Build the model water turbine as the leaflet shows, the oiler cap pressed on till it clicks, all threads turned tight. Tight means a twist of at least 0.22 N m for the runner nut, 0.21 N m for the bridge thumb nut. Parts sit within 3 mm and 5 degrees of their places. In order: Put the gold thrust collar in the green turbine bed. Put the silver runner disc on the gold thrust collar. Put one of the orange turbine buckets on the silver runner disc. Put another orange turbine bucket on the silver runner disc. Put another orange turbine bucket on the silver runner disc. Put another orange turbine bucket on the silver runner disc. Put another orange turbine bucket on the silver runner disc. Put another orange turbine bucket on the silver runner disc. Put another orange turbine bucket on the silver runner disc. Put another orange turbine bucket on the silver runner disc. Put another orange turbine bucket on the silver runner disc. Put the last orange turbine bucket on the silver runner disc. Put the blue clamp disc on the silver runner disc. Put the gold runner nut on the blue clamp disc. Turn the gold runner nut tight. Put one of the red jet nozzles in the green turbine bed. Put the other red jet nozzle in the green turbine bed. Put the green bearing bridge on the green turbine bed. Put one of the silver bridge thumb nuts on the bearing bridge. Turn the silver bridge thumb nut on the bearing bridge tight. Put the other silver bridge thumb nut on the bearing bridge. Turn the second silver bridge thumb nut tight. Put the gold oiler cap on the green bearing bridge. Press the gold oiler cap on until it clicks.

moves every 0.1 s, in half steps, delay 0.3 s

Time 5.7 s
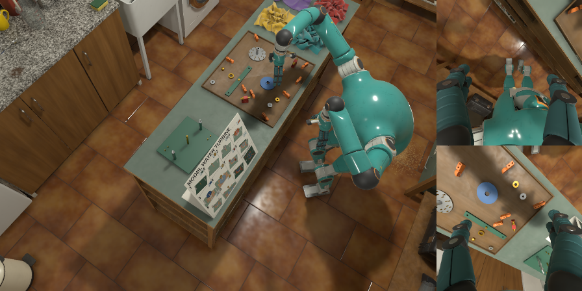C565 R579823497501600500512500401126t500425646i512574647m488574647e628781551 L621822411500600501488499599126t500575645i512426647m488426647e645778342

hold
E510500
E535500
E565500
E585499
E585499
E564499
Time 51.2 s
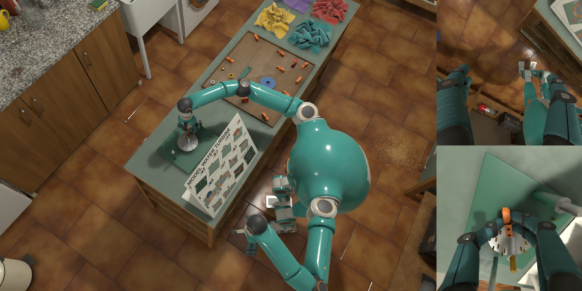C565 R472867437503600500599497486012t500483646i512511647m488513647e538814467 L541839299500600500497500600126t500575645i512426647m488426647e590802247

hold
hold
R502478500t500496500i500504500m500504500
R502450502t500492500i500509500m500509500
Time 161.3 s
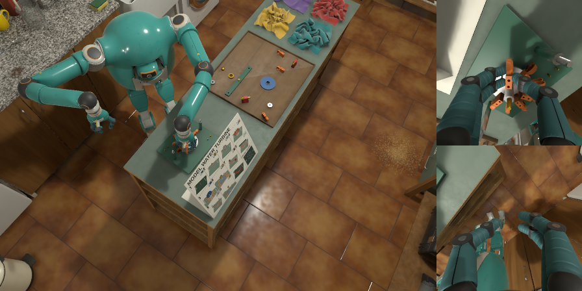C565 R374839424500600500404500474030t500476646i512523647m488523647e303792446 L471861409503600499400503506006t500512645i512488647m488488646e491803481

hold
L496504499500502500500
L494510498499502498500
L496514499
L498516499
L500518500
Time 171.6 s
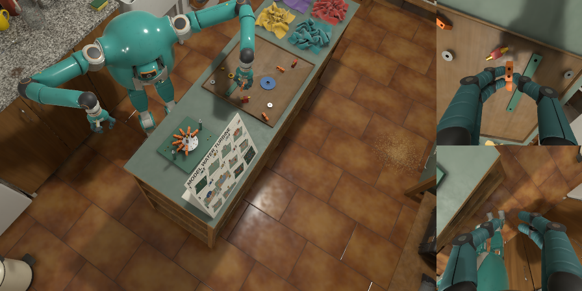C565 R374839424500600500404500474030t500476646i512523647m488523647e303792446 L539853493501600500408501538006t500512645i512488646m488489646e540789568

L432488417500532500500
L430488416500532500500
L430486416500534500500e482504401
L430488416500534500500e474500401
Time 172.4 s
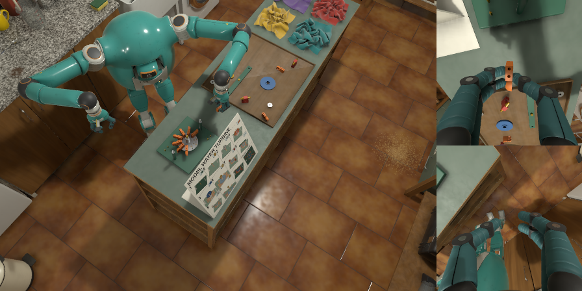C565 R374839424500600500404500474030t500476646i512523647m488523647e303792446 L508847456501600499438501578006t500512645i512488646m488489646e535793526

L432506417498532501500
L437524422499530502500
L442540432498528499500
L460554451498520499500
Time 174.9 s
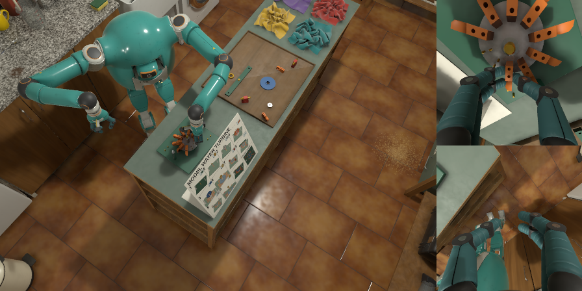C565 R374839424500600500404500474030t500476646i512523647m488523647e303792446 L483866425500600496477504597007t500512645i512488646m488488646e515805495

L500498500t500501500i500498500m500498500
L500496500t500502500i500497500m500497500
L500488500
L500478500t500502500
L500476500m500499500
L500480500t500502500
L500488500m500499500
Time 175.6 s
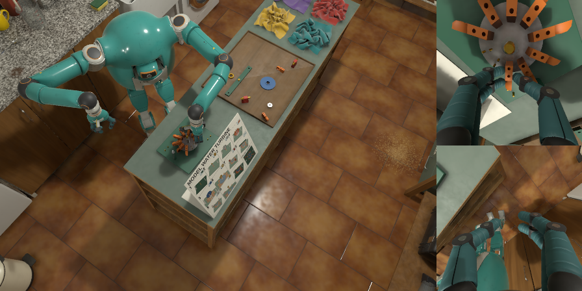C565 R374839424500600500404500474030t500476646i512523647m488523647e303792446 L483865425500600496477504597012t500514645i512485647m488486646e515804495

hold
Lt500501500
hold
L500496500t500504500i500496500m500496500
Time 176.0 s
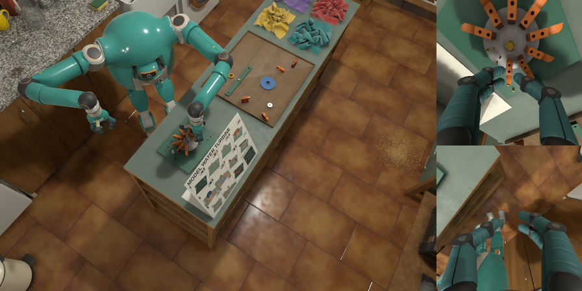C565 R374839424500600500404500474030t500476646i512523647m488523647e303792446 L483861425500600496477504597015t500517645i512485647m488484647e515802495

L501478504500498500500t500508500i500491500m500491500
L505454512500496500500i500492500m500492500
L512432530500488500500t500505500
L523424550500478500500
L538448571502466501500e548462559
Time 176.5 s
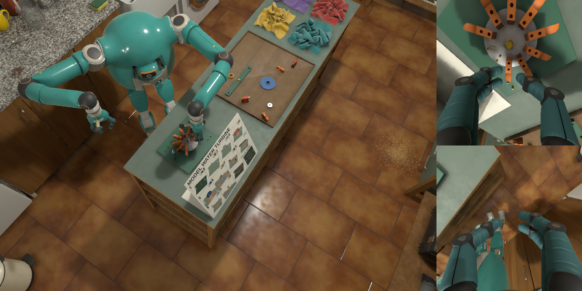C565 R374839424500600500404500474030t500476646i512523647m488523647e303792446 L484856426500600496476504597028t500523645i512478647m488478647e516800496

L549478586502458501500
L560502589502452501500
L568514583502448501500
L576522579502446501500
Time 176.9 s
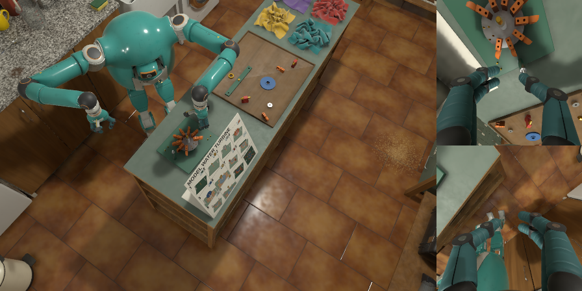C565 R374839424500600500404500474030t500476646i512523647m488523647e303792446 L491845441501600496453504588032t500525645i512476647m488476647e526792509

L581522574502446501500
L586520565502444501500
L591520554501442502500e522498577
L598522542501442502500e515498564
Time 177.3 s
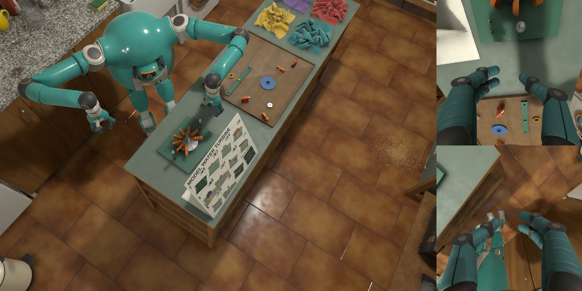C565 R374839424500600500404500474030t500476646i512523647m488523647e303792446 L508848459502600497422503563032t500525645i512476647m488476647e537793529

L604522531502442501500e510502546
L605524519502444501500e507506529
L608520507500444500500
L609518495500446500500
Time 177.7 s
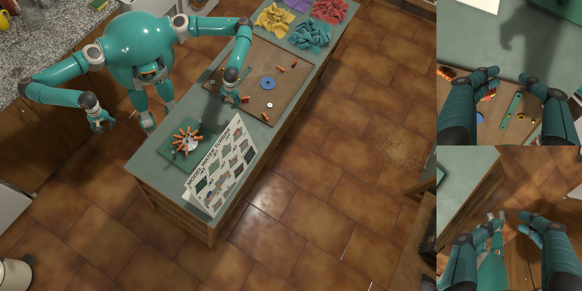C565 R374839424500600500404500474030t500476646i512523647m488523647e303792446 L529853469501600499403502523032t500525645i512476647m488476647e540793543

L605520488500450500500
L603522481500452500500
L599520473500456500500
L584520474501464498500
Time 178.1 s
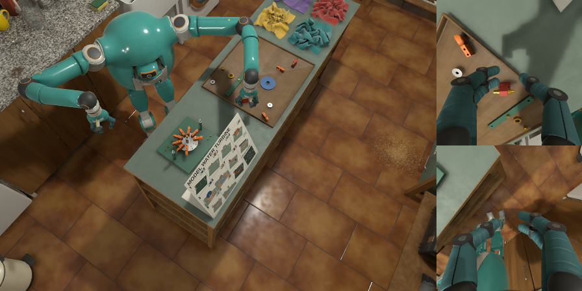C565 R374839424500600500404500474030t500476646i512523647m488523647e303792446 L553858469500600500402500482032t500525645i512476647m488476647e541796543

L564518478499472498500
L541520487499482498500
L521520491499490498500
L510514494
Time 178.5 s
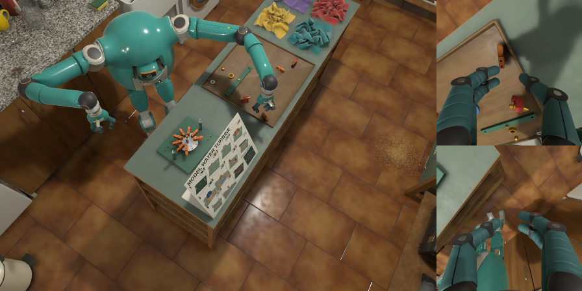C565 R374839424500600500404500474030t500476646i512523647m488523647e303792446 L572862465500600500411500454032t500525645i512476647m488476647e539801532

hold
hold
hold
hold
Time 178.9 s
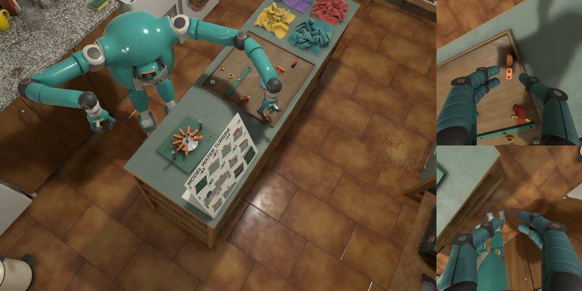C565 R374839424500600500404500474030t500476646i512523647m488523647e303792446 L575865464501600500413501450032t500525645i512476647m488476647e538803529

L500512500t500495500i500505500m500505500
L501524498502500501500
L499532498t500495500i500505500m500505500
L499530498t500495500i500505500m500505500
L500524500t500495500i500505500m500505500
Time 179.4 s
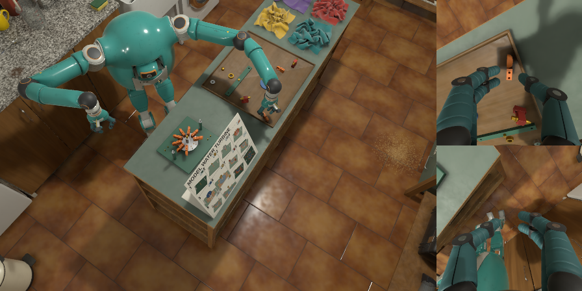C565 R374839424500600500404500474030t500476646i512523647m488523647e303792446 L575867464501600500413501450025t500522645i512479647m488479647e538804528

L500516500t500495500i500505500m500505500
L500508500t500495500i500505500m500505500
L500504500t500495500i500505500m500505500
Lt500495500i500505500m500505500
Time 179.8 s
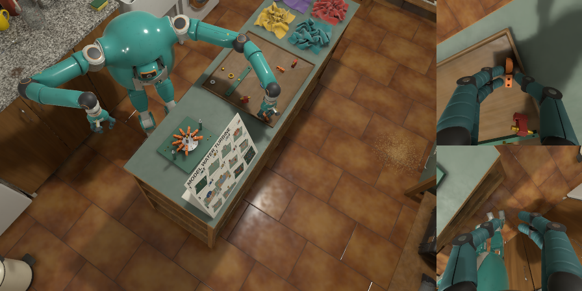C565 R374839424500600500404500474030t500476646i512523647m488523647e303792446 L575873463501600501413501450014t500516645i512485647m488484647e538806528

Lt500498499i500502499m500502499
Lt500492496i500506497m500506497
Lt500486493i500511495m500511495
L500496500t500484493i500512495m500512495
L498478501t500485493i500512495
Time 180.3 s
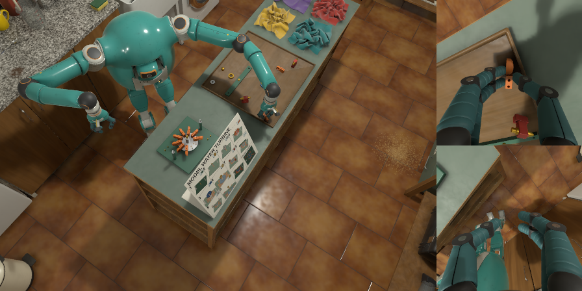C565 R374839424500600500404500474030t500476646i512523647m488523647e303792446 L575873463501600501413501450008t500513645i512488647m488488647e538806528

L489460501m500512495
L463448504
L435448511
L413456513
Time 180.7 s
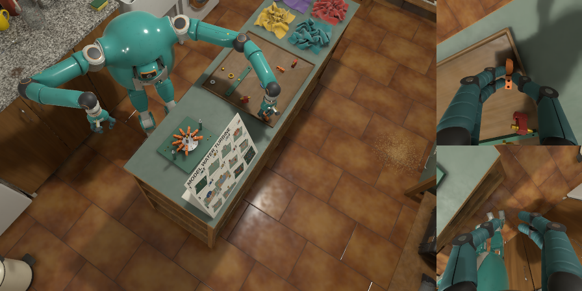C565 R374839424500600500404500474030t500476646i512523647m488523647e303792446 L574869463501600500413501450006t500512645i512488646m488488646e538804529

L403468514e506466539
L398474509499498502500
L398476503
L400474495
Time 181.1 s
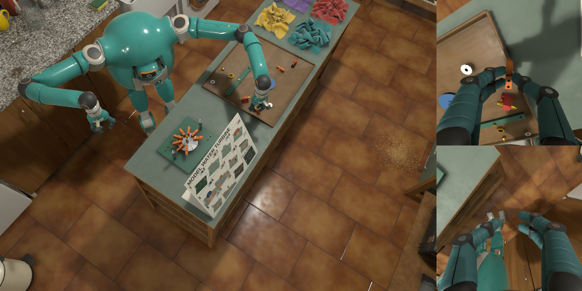C565 R374839424500600500404500474030t500476646i512523647m488523647e303792446 L556859466501600500413501450006t500512645i512488646m488488646e540797539

L399474489502498501500
L400474480
L402472473
L406472464
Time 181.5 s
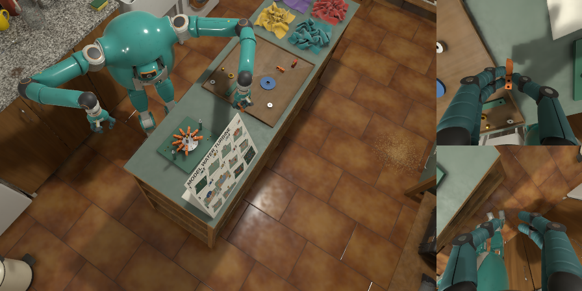C565 R374839424500600500404500474030t500476646i512523647m488523647e303792446 L534854465501600500414501449006t500512645i512488646m488488646e540793539

L410474456499498502500e475484439
L413474449
L416472443500498500500
L422474437
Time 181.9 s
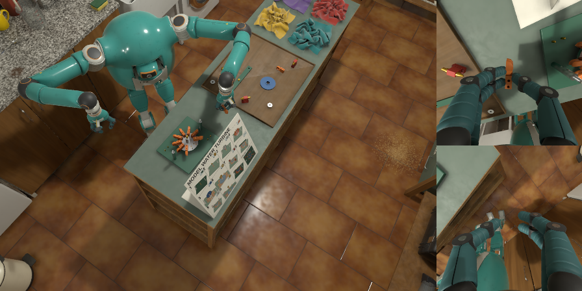C565 R374839424500600500404500474030t500476646i512523647m488523647e303792446 L513848457501600500414501448006t500512645i512488646m488488646e536791528

L428476430
L434492424
L442508417500498500500
L449524413
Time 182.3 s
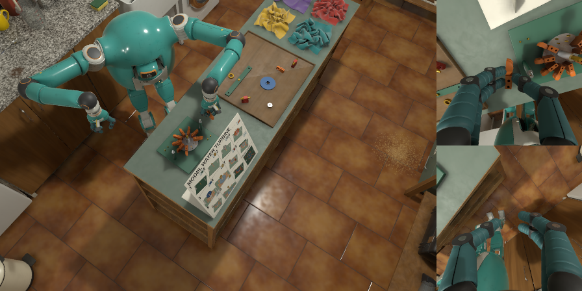C565 R374839424500600500404500474030t500476646i512523647m488523647e303792446 L495842443501600500415501447006t500512645i512488646m488488646e526789511

L454536412
L459542418
L465544426498498501500
L474548443
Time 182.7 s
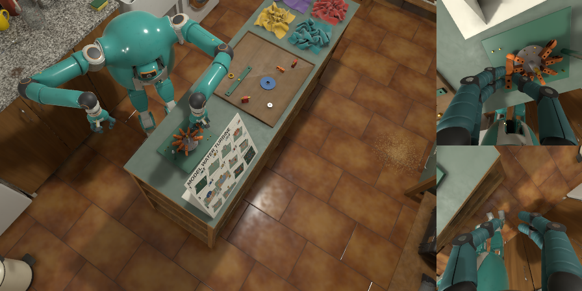C565 R374839424500600500404500474030t500476646i512523647m488523647e303792446 L484846424500600501415501447006t500512645i512488646m488488646e510792493

L485552465
L494544484
L500530494
L501516498
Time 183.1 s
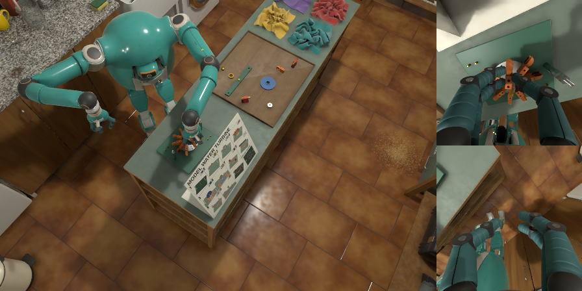C565 R374839424500600500404500474030t500476646i512523647m488523647e303792446 L477857412500600501416500446006t500512645i512488646m488488646e497799484

hold
hold
hold
hold
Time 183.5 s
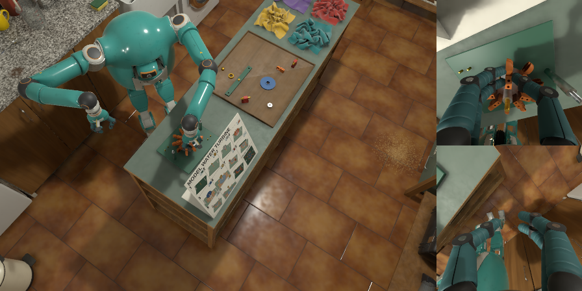C565 R374839424500600500404500474030t500476646i512523647m488523647e303792446 L477861411500600500416500446006t500512645i512488646m488488646e496801483

L501504498500500494500
L501508498501500490500
L498512499
L500516500
L500520500
L500518500
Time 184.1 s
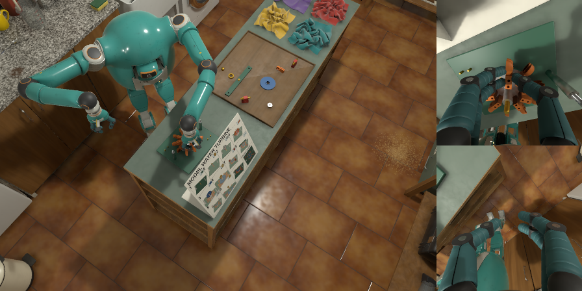C565 R374839424500600500403500474030t500476646i512523647m488523647e303792446 L477862411504600500416504446006t500512645i512488646m488488646e495802483

L500510500
L500504500
hold
hold
